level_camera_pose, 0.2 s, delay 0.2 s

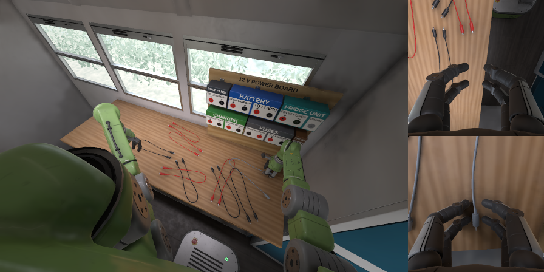R 393 804 393, -8 100 4, 45 0 89, 21, tips 18 -18 147, 18 19 147, -18 19 147, -18 -19 147. L -364 598 401, 0 100 0, -38 0 -92, 26, tips 18 21 147, 18 -21 147, -18 -21 147, -18 21 147. Base. Camera 821, 0 76 65, 100 0 0
R598701348492600504545500589021t500500500i500500500m500500500r500500500 L409650350500600500462500408026t500500500i500500500m500500500r500500500 B500500500

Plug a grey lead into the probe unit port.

R598701348492600504545500589006t500508500i500492500m500492500r500508500 Lt500499500
